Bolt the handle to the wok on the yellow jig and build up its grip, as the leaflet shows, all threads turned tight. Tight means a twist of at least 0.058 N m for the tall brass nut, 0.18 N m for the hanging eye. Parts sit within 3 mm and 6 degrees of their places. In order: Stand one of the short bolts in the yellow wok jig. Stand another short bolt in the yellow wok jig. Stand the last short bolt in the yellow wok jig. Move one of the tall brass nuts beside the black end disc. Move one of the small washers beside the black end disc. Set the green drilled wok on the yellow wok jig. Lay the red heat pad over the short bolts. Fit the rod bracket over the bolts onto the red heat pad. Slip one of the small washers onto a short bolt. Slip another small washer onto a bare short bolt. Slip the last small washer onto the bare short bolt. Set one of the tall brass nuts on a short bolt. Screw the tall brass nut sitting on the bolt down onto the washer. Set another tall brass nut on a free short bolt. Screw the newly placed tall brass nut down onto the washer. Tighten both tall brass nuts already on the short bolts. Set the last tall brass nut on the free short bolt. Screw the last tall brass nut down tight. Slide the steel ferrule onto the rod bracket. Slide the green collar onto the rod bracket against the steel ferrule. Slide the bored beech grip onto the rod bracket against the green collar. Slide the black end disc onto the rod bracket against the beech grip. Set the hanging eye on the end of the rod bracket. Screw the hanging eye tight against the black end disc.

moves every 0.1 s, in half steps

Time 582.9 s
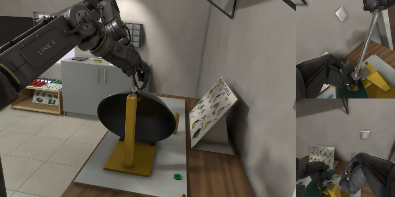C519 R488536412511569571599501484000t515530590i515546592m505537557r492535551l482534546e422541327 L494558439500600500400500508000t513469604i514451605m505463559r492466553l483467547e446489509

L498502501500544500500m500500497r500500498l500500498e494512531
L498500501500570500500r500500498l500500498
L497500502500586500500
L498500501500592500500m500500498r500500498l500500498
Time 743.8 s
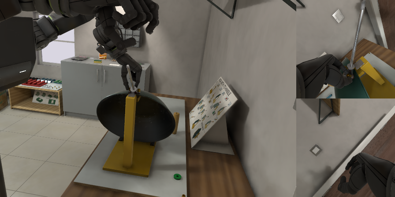C519 R497510343563577490576436489011t514523591i514556592m505536562r492534555l483533550e398526309 L487559441500600500400500507003t513472604i513449605m505463553r491465547l482465543e445489512

L496498501500384500500e499434369
L497498499502380499500t500502500i500499500m500500501r500500501l500500501e485428351
L498496501501386497500i500501500m500502503r500500503l501502502
L497496502501418497500i500501501m500502504l500502504
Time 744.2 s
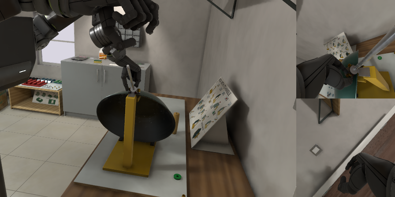C519 R497510343563577490576436489011t514523591i514556592m505536562r492534555l483533550e398526309 L487559440499600500418499443006t513474604i513447605m505463554r491466548l482466544e444479490

Lm500500505r500499504e499496455
Lm500500504r500501504
Lr500501504l501500501
Lm500500503l501500501
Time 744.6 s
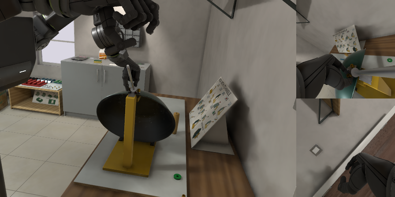C519 R497510343563577490576436489011t514523591i514556592m505536562r492534555l483533550e398526309 L487559441500600500430500429005t513474604i513448606m506464559r492466553l482467547e444478485

Lm500499503r500500502l501500501
Lm500500502l500500501
Lm500499502l500500502
L499500503500500500500t500496501i501506500l500500502
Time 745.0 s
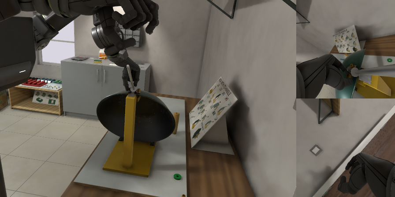C519 R497510343563577490576436489011t514523591i514556592m505536562r492534555l483533550e398526309 L487559440500600500430500429005t513474604i513448606m506464562r492466555l482467548e444478485

L499500503
Lt500496500i501507499
L498500501t500496499i500502499
Lt500491497i501511496m500500499
Lt501483493i503518492m500500497r500500498l500500498
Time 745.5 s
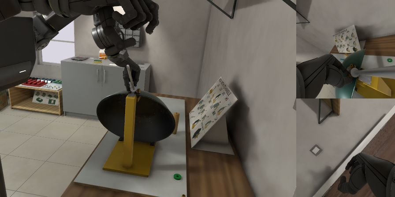C519 R497510343563577490576436489011t514523591i514556592m505536562r492534555l483533550e398526309 L487559440500600500430500429000t513470604i513452606m506463562r492466555l482467550e444478485

Lt503477490i505525488l501500498
Lm500500497r500500497
L498500501500508500500t503479491m500500497l501499498
L498500501500524500500i504523489r500500498
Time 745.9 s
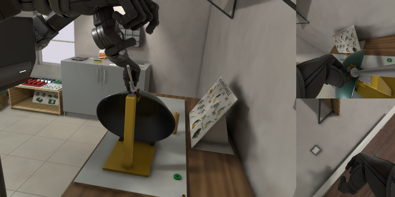C519 R497510343563577490576436489011t514523591i514556592m505536562r492534555l483533550e398526309 L487559440500600500428500430000t513470604i513453606m506463558r492466552l483467547e444478485

L498498501500534500500m500500497r500500498l500500498
L497498502500532500500
L498500501500526500500m500500497r500500498l500500498
L498500501500520500500
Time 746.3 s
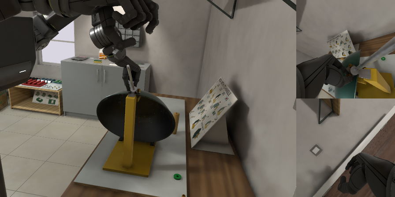C519 R497510343563577490576436489011t514523591i514556592m505536562r492534555l483533550e398526309 L487559440500600501417500444000t514470604i513453606m506463555r492466550l482467545e443478488

L498500501500518500500t501479491m500500498r500500498l500499498
L498498501499516498500
L498500501500522500500m500499498r500499498
L498500501498534501500
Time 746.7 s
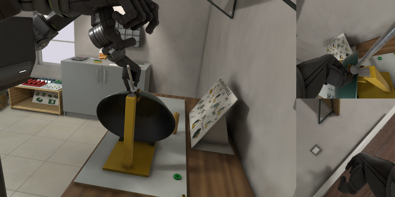C519 R497510343563577490576436489011t514523591i514556592m505536562r492534555l483533550e398526309 L487559440500600501411500454000t514470604i513453606m506462553r492466548l482466544e443478491

L498500501498544501500
L498500501500550500500
L498500501500552500500e503520555
L498500501500552500500e506530563
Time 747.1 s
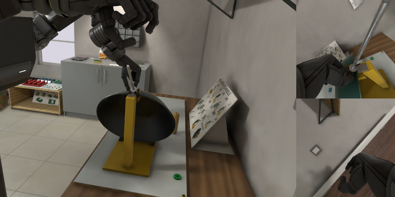C519 R497510343563577490576436489011t514523591i514556592m505536562r492534555l483533550e398526309 L487559441500600501402500481000t516470604i513453606m506462553r492466548l482466544e443479499

L498500501499542498500
L498498501499526498500t498479491r500499499l500499499e504524536
hold
hold
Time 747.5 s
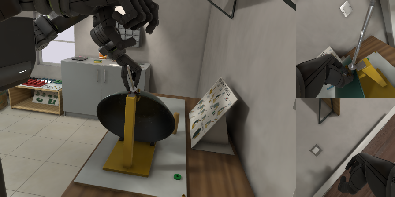C519 R497510343563577490576436489011t514523591i514556592m505536562r492534555l483533550e398526309 L487559441500600500400500496000t515470604i513453606m506462553r492465547l482465543e443483506

hold
hold
hold
hold
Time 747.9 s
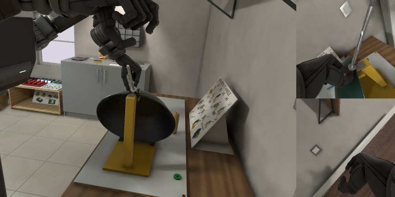C519 R497510343563577490576436489011t514523591i514556592m505536562r492534555l483533550e398526309 L487559440500600500400500496000t515470604i513453606m506462553r492465547l482465543e443483506

hold
hold
Lt499488496i503514495
L498498501500498500500t500499500i500501500
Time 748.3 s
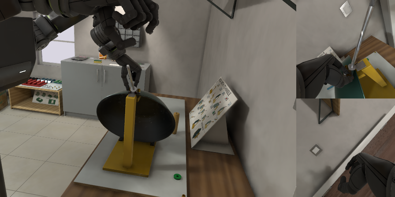C519 R497510343563577490576436489011t514523591i514556592m505536562r492534555l483533550e398526309 L487559440500600500400501496000t514470604i514452606m506462553r492465547l482465543e443483506

L498498501500496500500t500501500i499499500
L498498501500492500500t500501500i498499500
L498498501500482500500t500502499i499498499
L497498502500474500500t500502499i500498499
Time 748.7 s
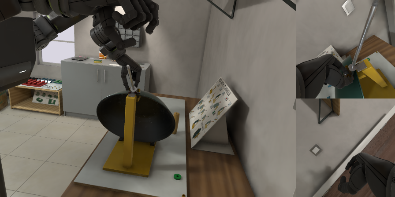C519 R497510343563577490576436489011t514523591i514556592m505536562r492534555l483533550e398526309 L487559440500600500401500489004t514473604i513451606m506462553r492465547l482465543e444483505

L497498502500478500500t501503499i500497499
Lt500502500i500497500m500500501r500500501l500500501
Lt499500500m500501505r500502503
Lm500501504r500501505l500502504
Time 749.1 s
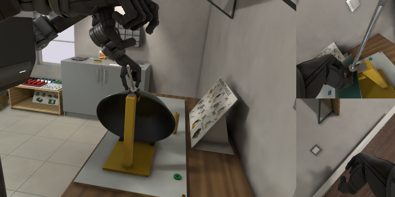C519 R497510343563577490576436489011t514523591i514556592m505536562r492534555l483533550e398526309 L487559440500600500402500482007t514474604i513447605m506463555r492466549l482465543e444482503

Lm500501506r500501503l500501503
Lm499499503r500500502l501502505
Lt499500501m499499503r500500502
Lm500500502l501501503
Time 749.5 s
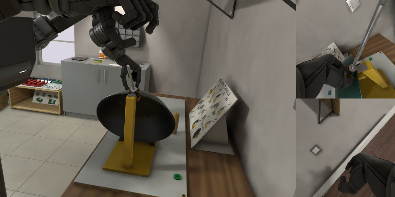C519 R497510343563577490576436489011t514523591i514556592m505536562r492534555l483533550e398526309 L487559440500600500402500482006t513474604i513447605m505462559r492466552l482467548e444482503

L498500501500494500500t499496500i500505500m500501503r500500504l500500502
L497500502500482500500t500494500
L496502501500478500500t500494500i500506500
Lt500500499i501505500
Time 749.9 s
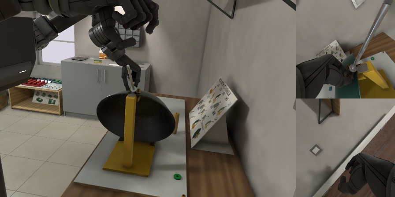C519 R497510343563577490576436489011t514523591i514556592m505536562r492534555l483533550e398526309 L487559440500600500403500475001t512471605i513451606m505463562r492466556l482467550e444482501

Lt501492497i502509497r500500499l500500499
Lt502484494i503517492m500500497r500500497l500500498
Lt503478491i504523488l501500498
Li504521489l501500498
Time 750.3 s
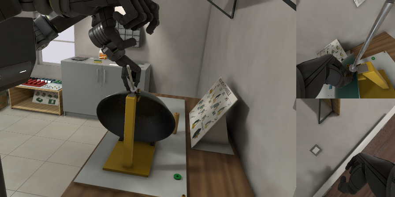C519 R497510343563577490576436489011t514523591i514556592m505536562r492534555l483533550e398526309 L487559440500600500404500472000t513469604i514453605m505463560r492466553l482467548e445482500

L497498502500510500500i504521490m500500497r500500498l501499498
L497498502500526500500r500500498
L498498501498542501500m500500497r500500498l500500498e494506535
L498498501498550501500m500500497r500500498l500500498
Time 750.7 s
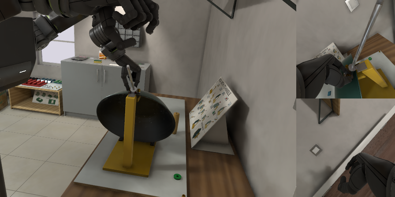C519 R497510343563577490576436489011t514523591i514556592m505536562r492534555l483533550e398526309 L487559440500600500401500487000t513469604i514452605m505463557r492466551l483467546e444483503

L498498501500552500500e501530555
L498498501499554498500m500500498r499500498l500500498
L498498501499544498500
Lt500480491i504522489m500499498r500499498l500499499
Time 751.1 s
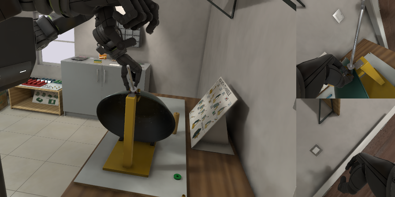C519 R497510343563577490576436489011t514523591i514556592m505536562r492534555l483533550e398526309 L487559441500600500401500516000t515469604i513452605m505463554r492466549l482467544e444487512

L497498499500512500500
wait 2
Lt498480491r499499499l500499499
Lt498484494i503517493
L497498499500498500500t499495498i501506498r500500499l500501500
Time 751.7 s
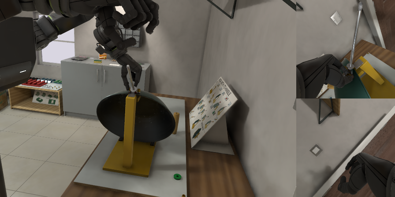C519 R497510343563577490576436489011t514523591i514556592m505536562r492534555l483533550e398526309 L487559440500600500402500519000t515469604i514452605m505462553r492465548l482465543e443488513

L497498499500496500500t500501500i500499500r501501501l500501501
L497498499500494500500t500501500i500499500
L497496499500490500500t500502500i500499500
L497498502500468500500t500502500i500498500
